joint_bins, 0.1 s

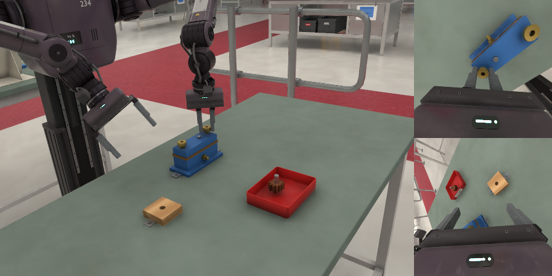R joints 112 46 -128 127 -35 -30 11, 494 -91 177, 58 28 -76, -37 -74 -56, 110. L joints 106 38 -127 104 -61 6 -69, 465 191 100, 0 0 -100, -67 -74 0, 25. Torso joints 830. Base. Camera 1230 -542 552, -66 63 -42, 71 70 -6

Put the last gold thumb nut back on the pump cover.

128 128 128 128 128 128 128 254 128 128 128 128 128 128 86 0 128 128 128 128
